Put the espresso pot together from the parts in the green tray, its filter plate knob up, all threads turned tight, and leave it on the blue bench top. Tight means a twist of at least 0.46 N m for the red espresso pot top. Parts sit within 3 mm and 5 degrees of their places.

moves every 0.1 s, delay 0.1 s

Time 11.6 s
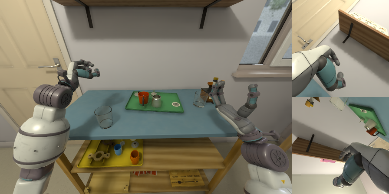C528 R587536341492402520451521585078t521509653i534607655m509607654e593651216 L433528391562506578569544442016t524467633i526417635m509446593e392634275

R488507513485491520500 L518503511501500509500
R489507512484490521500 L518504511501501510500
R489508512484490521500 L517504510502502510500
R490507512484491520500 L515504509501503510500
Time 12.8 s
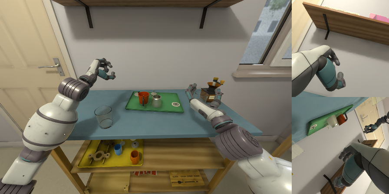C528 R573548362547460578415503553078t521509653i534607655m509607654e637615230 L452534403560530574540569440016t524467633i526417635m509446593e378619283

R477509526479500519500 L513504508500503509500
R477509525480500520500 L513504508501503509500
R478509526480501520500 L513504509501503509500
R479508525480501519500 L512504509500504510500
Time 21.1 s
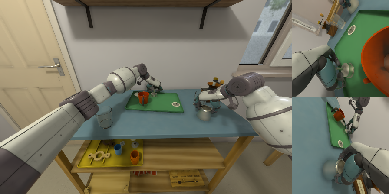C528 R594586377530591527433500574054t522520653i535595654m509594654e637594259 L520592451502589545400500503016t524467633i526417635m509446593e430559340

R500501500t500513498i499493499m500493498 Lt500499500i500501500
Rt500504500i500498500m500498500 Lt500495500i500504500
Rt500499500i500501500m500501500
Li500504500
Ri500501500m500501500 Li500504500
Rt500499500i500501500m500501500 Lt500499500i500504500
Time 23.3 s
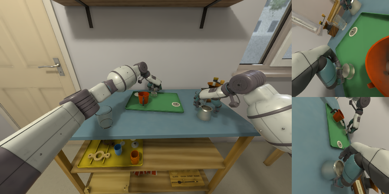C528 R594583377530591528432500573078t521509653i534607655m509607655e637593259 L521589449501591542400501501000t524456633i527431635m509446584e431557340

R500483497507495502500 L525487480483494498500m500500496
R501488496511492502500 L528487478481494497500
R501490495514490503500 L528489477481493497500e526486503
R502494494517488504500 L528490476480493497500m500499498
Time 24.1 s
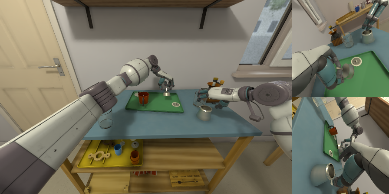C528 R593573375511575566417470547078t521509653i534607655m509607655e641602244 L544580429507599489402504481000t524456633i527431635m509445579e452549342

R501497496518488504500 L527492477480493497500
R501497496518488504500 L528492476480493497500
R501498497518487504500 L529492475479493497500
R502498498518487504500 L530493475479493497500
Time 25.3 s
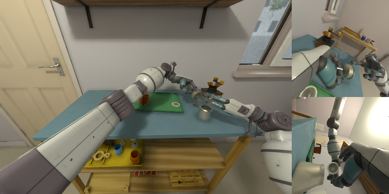C528 R593568373458507591420450467078t521509653i534607655m509607655e618629240 L580571395532555423412487455000t524456633i527431635m509445579e471557338

R499501501506495501500 L509501490492497499500
R498500500503498500500 L504498495
R499500500501499500500
hold
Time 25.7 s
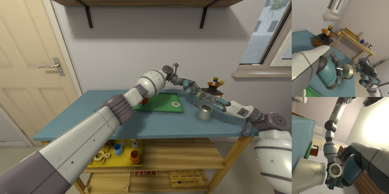C528 R593568373453497588423452458078t521509653i534607655m509607655e613631245 L584570392535547419413484453000t524456633i527431635m509445579e470562338

R500500500
hold
hold
R498500502500501500500t500504500i500496500m500496500
R496500504500503500500t500505500i500498500m500498500
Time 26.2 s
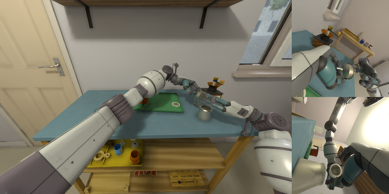C528 R593568373453498588423452458078t521509653i534607655m509607655e613631245 L584570392535547419413484453000t524456633i527431635m509445579e470562338

R493500507500505500500t501513499i500495500m500495499
R492500509500506500500t500501500i500499500m500499500
R491500512500505500500i500499500
R491500513500504500500
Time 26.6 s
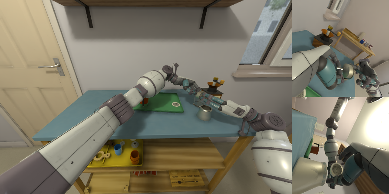C528 R590568376458498591421452462065t522517653i533603655m509603654e611632245 L584570392535547419413484453000t524456633i527431635m509445579e470562338

R492499513
R494499511
R497500508500501500500
R498500505
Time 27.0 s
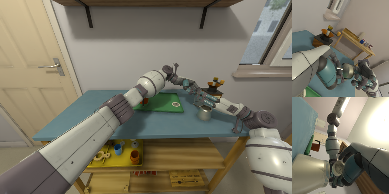C528 R587568381461498592420452465070t521513653i533603655m509604654e609632248 L584570392535547419413484453000t524456633i527431635m509445579e470561338

R499500502
hold
Rt500502500i500498500m500498500
Rt500505500i500495500m500495500
Rt500508500i500491500m500492500
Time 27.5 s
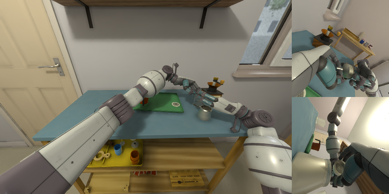C528 R587568383462498592419452466070t521513653i533603655m509603655e608632249 L584570392535547419413484453000t524456633i527431635m509445579e470561338

Rt500510500i500490500m500490500
Rt500503500i500499500m500498500
Rt501514498i500494499m500494498
Rt502526495i499488498m500489497
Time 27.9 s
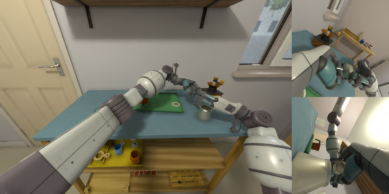C528 R587568383462498592419452466053t521521653i534594655m509594655e608632249 L584570392535547419413484453000t524456633i527431635m509445579e470562338

Rt503534491i498483497m499484495
Rt502530492i498484497
Ri498483497m500483496
Rt501525494i499484497m500484496
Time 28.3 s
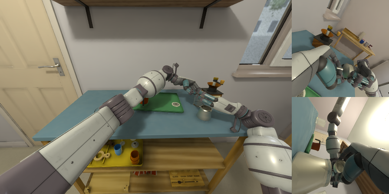C528 R587568383462498592419452466046t522527652i533592654m508593654e608632249 L584570391535547419413484453000t524456633i527431635m509445579e470562338

Rt501522495i499486498m500486497
Rt501519496i499489498m500489498
Rt501515498i498492499m500491499 Lt502495498i501505497
Rt500512498i499493499m500492499 Lt500498499i500502499
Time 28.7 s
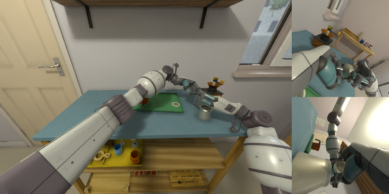C528 R587568383462498592419452466046t522526653i534591654m508593654e608632249 L584570391535547419413484453000t524456633i527431635m509445579e470562338

Rt500511498i499494499m500493498 Lt500501500i500499500
Rt500510498
Ri499495499 Lt500501500i500499500
Ri499494499 L500500500t500501500
Rt501514498i499493499 Lt500503500i500498499
Rt501515498m501492499 Lt500507500i499492499m500501504
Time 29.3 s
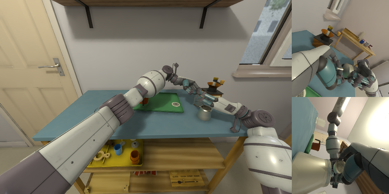C528 R587568383462498592419452466047t521524653i534591654m508592654e608632249 L584570392535547419413484453000t524458633i527429636m509445579e470562338

Rt501516497 Lt500510502i498487499m500501508
Rm500492498 Lt501506500i499491500m500501511
Rt501515498 Lm500500508
Rt501513498 Lm500499506
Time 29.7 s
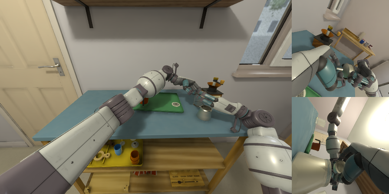C528 R587568383462498592419452466047t521525653i534591654m509592655e608632249 L584570392535547419413484453014t524466634i526418635m509446586e470562338

Rm500493498
R501499498499501501500i499494499 L499500502m500500502
R502499496498502501500 L498500505
R503498495494503502500t501513498 L496500508
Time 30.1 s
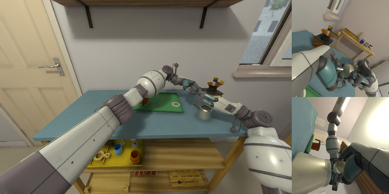C528 R587568382462498593420451466047t522525653i534591654m509592654e608632248 L584570392535547419413484453015t525466633i526417635m509446592e470561338

R503497494490505503500 L494501510501499501500
R502494495486508504500 L492502511504498503500
R501493496483510505500 L490503511506497506500
R502492496481511506500e535483479 L490503509509496508500
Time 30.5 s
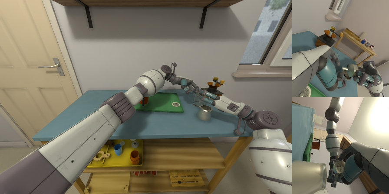C528 R588567380469510595419444480047t522524653i534591654m509592654e613631243 L581571396536549421414484451015t525466633i526417635m509446592e471559338

R502493497480512506500 L491505506510495510500
R502493497481512506500 L491507505512494511500
R501493498482511506500 L491507505512494512500
R501494499482511505500 L490507506513493512500e476489505
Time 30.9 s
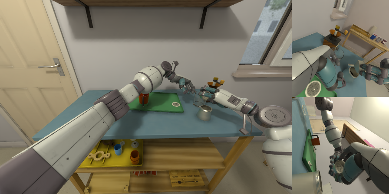C528 R590565379483535592423436510047t522524653i534591654m509592654e629622235 L577574399533564431420480443015t525466633i526417635m509446592e464557340

R501495499481511505500 L491506506513493512500e478487504
R502494499481510505500 L491507504512494511500e481489503
R502494500481510505500 L492507504512495511500e486489502
R503495501481511505500 L492507505512494511500e488486503
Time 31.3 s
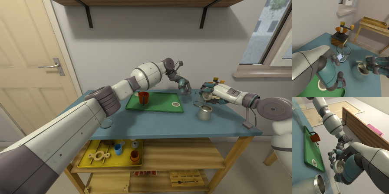C528 R591564379494557582432438539047t522524653i534591654m509592654e637612237 L573577402526580446430478433015t525466633i526417635m509446592e455553341

R502495501481512505500 L492507505512494512500
R502496501481512505500 L492507504512494512500
R502495501481511505500 L493506504512494511500
R502496501481511505500 L493508504512494511500
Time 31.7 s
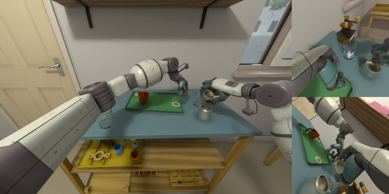C528 R592563378501577563444448565047t522524653i534591654m509592654e638604246 L569581405516592463439479423015t525466633i526417635m509446592e451547342

R502496502481511504500 L492509505512494512500
R502498502480511504500 L492510505513494513500
R503498502479512504500 L493510505513494512500
R503499502480512504500 L493510504512495512500
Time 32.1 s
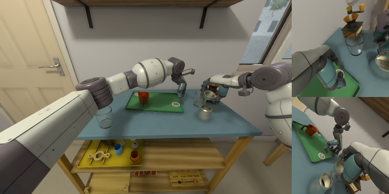C528 R593562378504592539459466585047t522524653i534591654m509592654e638595257 L565585408502598480450484415015t525466633i526417635m509446592e449543342

R502500503481511504500 L493511504511495512500
R503501503483510504500 L493512504512494512500e506489499
R502500502485509503500 L493514504512494512500
R502500501489506502500 L494513504511495510500
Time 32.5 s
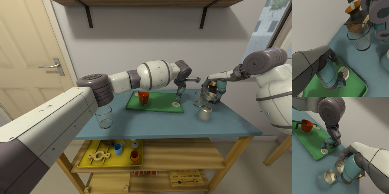C528 R594563378502599512475489596047t522524653i534591654m509592654e635586268 L561590410486599497459491409015t525466633i526417635m509446592e451539342

R501500501493504501500 L495510504509496509500
L496507503507497507500
L498505501505498505500
R500500500500500500500
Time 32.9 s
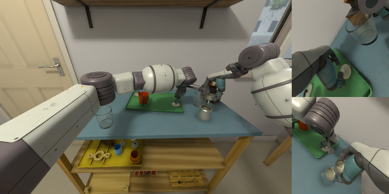C528 R594563377500600500482500598047t522524653i534591654m509592654e633582272 L558594412474596508466499406015t525466633i526417635m509446592e455537342

L500501500
hold
hold
R500503500 L500501500
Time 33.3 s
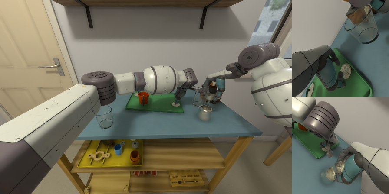C528 R594563378500600500482500598047t522524653i534591654m509592654e633582272 L558595413472595510466500406015t525466633i526417635m509446592e455537342

R500506499t500513498i498494499 L500503500
R499512499 L500506500
R499517499 L499507500
R499522500 L499509500500499500500
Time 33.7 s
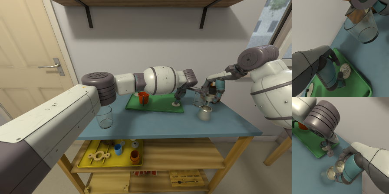C528 R594566377500600500482500598047t522524653i533591654m509592654e633583271 L558596413472595510466500406015t525466633i526417635m509446592e455538342

R500523499 L500509501
R500523499 L501509500
R500521500 L500508500
R499517500 L500507500e500500500
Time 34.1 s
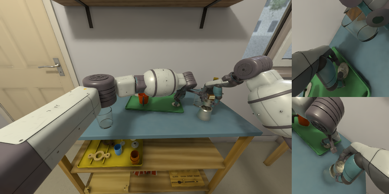C528 R594575377500600500482500598047t522524653i533591654m509592654e633588268 L558599413472595510467500406015t525466633i526417635m509446592e456540342

R499513500 L499505500
R500508500 L500503500
R501505500
R501504500 L500503500
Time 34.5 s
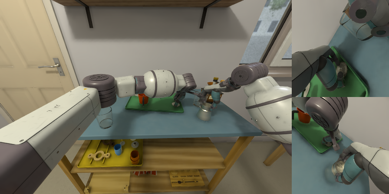C528 R594580377500600500482500598047t522524653i533591654m509592654e633591266 L558601413472595510467500406014t525466633i526418634m509446592e456540342

Rt500514498i499493499 Li499500501
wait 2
Li499500501
Li499499502
R501502501t500510498i499495499m501495499
R501500501t499508499
Rt499507499i500496499m501496499
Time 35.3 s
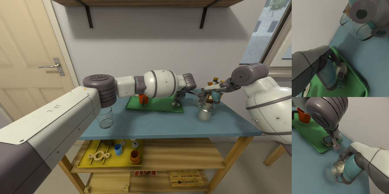C528 R594580377500600500482499598047t521525653i533591654m509592654e633592266 L558601413472595510467501406014t525466633i526418635m509446592e456540342

R500500500i500497500m500497500
Rt500505500i500498500 Lt500499500i500501501
Rt500502500i499499500m500499500 Lt499495500i500505500
Rt501500500i499500500m500499500 Li501505500
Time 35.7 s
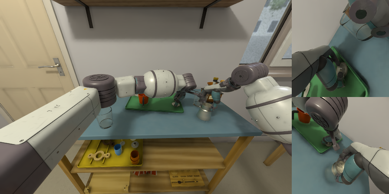C528 R594580377500600500482500598048t520524653i534592654m509593654e633591266 L558601413472595510467501406014t525466633i526419635m509446592e456540342

Rt501500500m500500499 Li501505500
Rt500499500i500501500m500501500 Lt500501500i500504501
Lt500503500i500504501
Rt500497500i500503500m500503500 Li500504501
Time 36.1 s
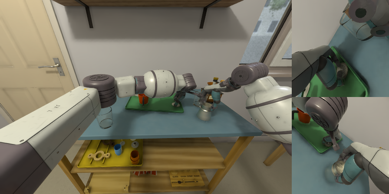C528 R594580377500600500482500598051t521522653i533593655m509594654e633591266 L558601413472595510467501406007t524463633i527425634m509446592e456540342

Rt500494500i500507500m500507500 Li500504501
Rt501491500i500509500m500510500 Li500504501
Rm500506500 Li500504501
Li500503501
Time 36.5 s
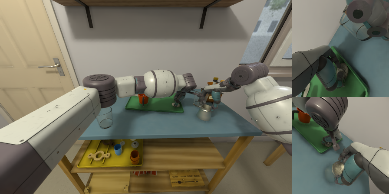C528 R594580377500600500482500598063t521517653i533599655m509600654e633591266 L558601413472595510467500406006t524465633i527432634m509446592e456540342

Lt501497499i500499500
Lt501496499i500500499m500500496
hold
Lt500496499i500502500m500500496
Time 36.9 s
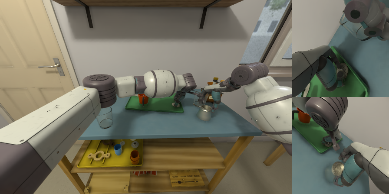C528 R594580377500600500482500598070t521513653i533602655m509603654e633591266 L558601413472595510467500406004t524463633i528433634m509446592e456540342

Lm500500496
Lm500500496
Ri500501500 Lt500497499i500503500m500500496
Rt500496500i500504500m500504500 L499500500m500500496
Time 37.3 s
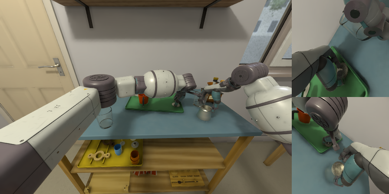C528 R594580377500600500482500598070t521513653i533602655m509603654e633591266 L558601413472595510467500406002t524462633i528434634m509446586e456540342

Rt500493500i500508500m500507500 L499496500
Rt500490500i500510500m500510500 L500488500i500502500m500499497
Rt500491500i500509500m500509500 L501480500500501500500t500498500m500499500
R501500500500501502500 L504476497500503500500m500500502
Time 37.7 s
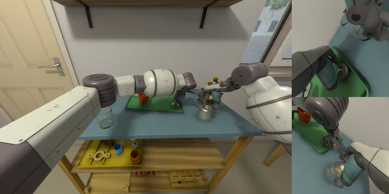C528 R594580377500600500482500598083t521506653i534610655m509610654e633591266 L558599413472595510467500406002t524462633i528434635m509445582e455539341

R501500500500503504500 L507476493500506500500
R502501500500506509500 L513480488500511500500m500500502e499488500
R503502500500509513500 L519484483500516500500e498490500
R505503500500511517500 L523487479500519500500e498493500
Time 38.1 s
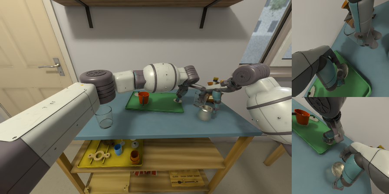C528 R594580377493600500487499599094t521501653i534615655m509615654e633593265 L561590410473595513459500409002t524462633i528434635m509445584e455535341

R505504500500513519500 L524489478500520500500e498497500
R505503500501514520500 L525489477499521500500e500498500
R504505499501514520500 L525489476499522500500e501498500
R505507499503514521500 L525488477499521499500i501503498e502498500
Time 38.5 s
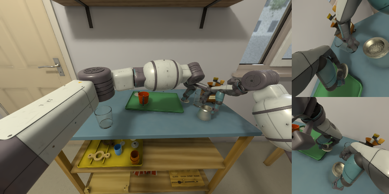C528 R595581377468595503505498600095t521500653i534615655m509615654e631600261 L571585401477595520435500424002t524462633i528434635m509445584e454533341

R505508498504514521500 L525488478500521499500t501495499i501505498e503500500
R504510497505514521500 L525490477500521499500m500500499e504501500
R503509498506514520500 L525491477500522500500m500500498e507502500
R502511498507515520500 L524493477499521500500e507501499
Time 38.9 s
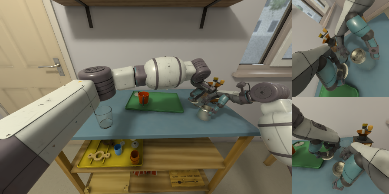C528 R596583377443580517526498597095t521500653i534615655m509615654e627613253 L582580392484595526415500448002t524462634i528434635m509445584e455532341

R501512498508515521500 L524495478499520499500m500500498
R501513497510514520500e467542474 L522496481499519499500
R501515497510514518500e463544476 L519500483499517500500
R500515498511514517500 L514500488500512500500
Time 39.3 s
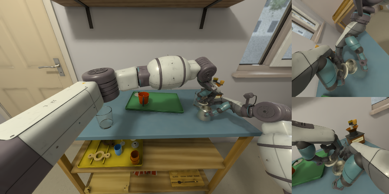C528 R596588377428558538546498589095t521500653i534615655m509615654e617629243 L592578383492595529403500475002t524462634i528435636m509445582e459534341

R499514498512513516500 L509499492500507499500
R499514497511513515500 L503500496499504499500t501497499i501503498m500500501
R499513497510512513500 L501500499m500500502
R499510499507508510500 Lm500500503
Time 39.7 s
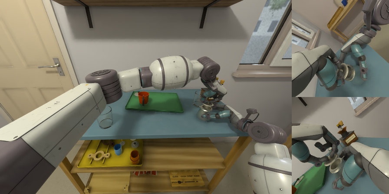C528 R597592377427533560563498578095t521500653i534615655m509615654e599644233 L597577379497595530401500488002t524462634i528434636m509445581e461535341

R499506500505505506500
R500502500
R499502500501501501500
hold
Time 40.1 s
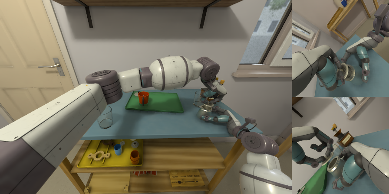C528 R597594376430521568569499572095t521500653i534615655m509615654e589650229 L597577379497595530401500488002t524462634i528434635m509445584e461536341

hold
hold
hold
L500501500
L499503499
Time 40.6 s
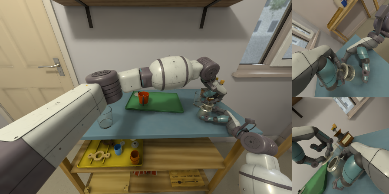C528 R597594377430520568569499572095t521500653i534615655m509615654e589650229 L597577379497595530401500488002t524462634i528434635m509445584e461536341

L499506499
L499507499
L499509499
L499509499
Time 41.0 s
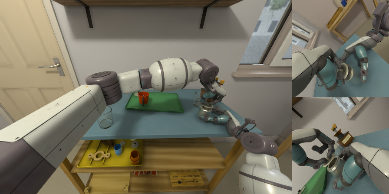C528 R597594377430520568569499572095t521500653i534615655m509615654e589650229 L597580379497596529401500488002t524462634i528434635m509445584e461537341

L500509500
L500508500e500500500
L500506500
L500503500
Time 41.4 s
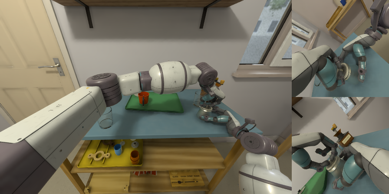C528 R597595377430520568569499572095t521500653i534615655m509615654e589650229 L597584379497595530401500488002t524462634i528435635m509445584e461539341

hold
L500502500
hold
Lt501496499
Li500504499
L500501500t501495498i500504498m500500499
L500500500m500500498
